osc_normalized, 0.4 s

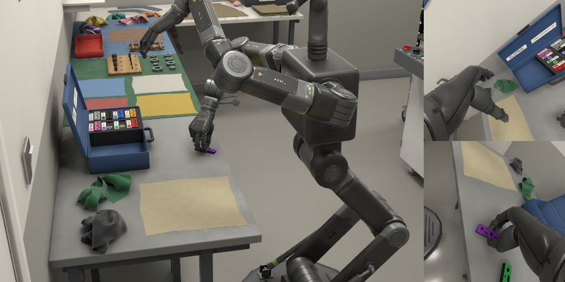R 346 -196 865, 0 1 -100, 64 76 1, 17, tips 14 28 124, 24 59 126, 6 60 125, -10 41 58, -21 40 53. L 499 -74 1282, 0 0 -100, -100 0 0, 96, tips 15 12 123, 21 -106 124, 4 -106 125, -13 -107 122, -28 -104 102. Base. Camera 680 1652 1808, -17 -88 -44, -98 20 -1

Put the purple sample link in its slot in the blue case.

[0.048, -0.029, 0.157, -0.010, 0.005, -0.028, 0.95, 0.007, 0.001, -0.001, 0.000, 0.000, 0.000, 0.000, 0.000, 0.000, -0.003, 0.003, -0.006, -0.003, 0.007, -0.010, 0.002, -0.002, -0.001, 0.000, 0.000, 0.000, -1.00, 0.000, 0.000, 0.000, 0.000, 0.000, 0.000, 0.000, 0.000, 0.000, 0.000, 0.000, 0.000, 0.000, 0.000, 0.000, 0.000, 0.000, 0.000]
